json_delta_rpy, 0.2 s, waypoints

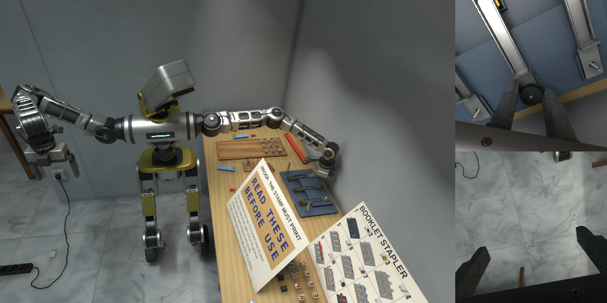R 317 -340 324, 0 0 -100, 0 100 0, 110. L 221 733 52, 0 0 -100, -80 60 0, 31. Base. Camera 1097 106 1009, -77 14 -63, 16 99 4

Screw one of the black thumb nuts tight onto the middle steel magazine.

{"left": {"position": {"x": 0.0, "y": 0.0, "z": 5.6}, "rotation": {"roll": 0.0, "pitch": 0.0, "yaw": 11.6}}}
